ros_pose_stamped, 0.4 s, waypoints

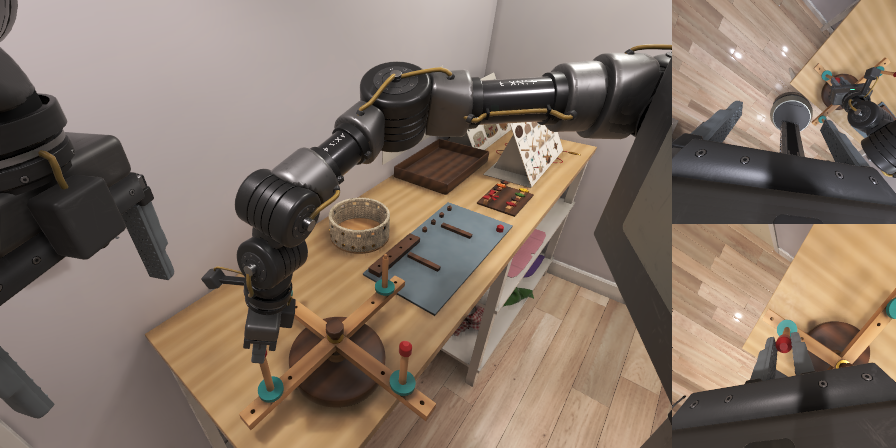R 623 33 1032, 24 8 -97, 32 -95 0, 21. L 588 237 1351, 0 0 -100, 0 -100 0, 110. Camera 367 357 1552, 25 -78 -58, -96 -28 -5
right_pose: {position: {x: 0.6230, y: 0.0326, z: 1.0316}, orientation: {x: -0.978, y: -0.161, z: -0.128, w: 0.019}}
right_gripper: {position: 0.0209}
left_pose: {position: {x: 0.5877, y: 0.2367, z: 1.3514}, orientation: {x: 1.000, y: 0.000, z: 0.000, w: 0.000}}
left_gripper: {position: 0.1100}

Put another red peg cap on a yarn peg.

right_pose: {position: {x: 0.6236, y: 0.0324, z: 1.0213}, orientation: {x: -0.978, y: -0.160, z: -0.129, w: 0.020}}
right_gripper: {position: 0.0000}
left_pose: {position: {x: 0.5875, y: 0.2359, z: 1.3517}, orientation: {x: 1.000, y: 0.000, z: 0.000, w: 0.000}}
